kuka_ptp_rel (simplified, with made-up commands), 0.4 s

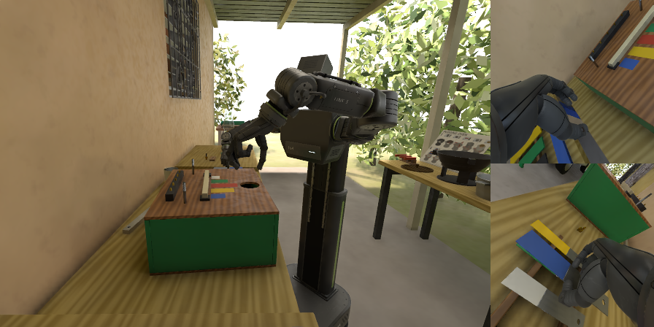R joints 85 131 -114 103 128 -63 -98, 152 -524 908, -1 0 -100, 63 78 -1, 15, tips 14 20 91, 14 57 92, 5 37 56, -8 34 51, -18 33 46. L joints 110 37 -104 56 124 -67 -34, 656 225 1174, 0 0 -100, -65 76 0, 41, tips 13 -12 104, 20 -66 105, 6 -65 105, -8 -34 55, -18 -32 50. Torso joints 757. Base. Camera 1019 630 1318, -64 -73 -25, -76 65 2

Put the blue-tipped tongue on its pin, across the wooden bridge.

R: PTP_REL {A1 -5.12, A2 -3.35, A3 8.14, A4 15.71, A5 -5.01, A6 8.24, A7 18.72}
R: GRIP(0.5)
L: PTP_REL {A1 0.03, A2 0.05, A3 -0.01, A4 0.09, A5 -0.01, A6 0.02, A7 0.03}
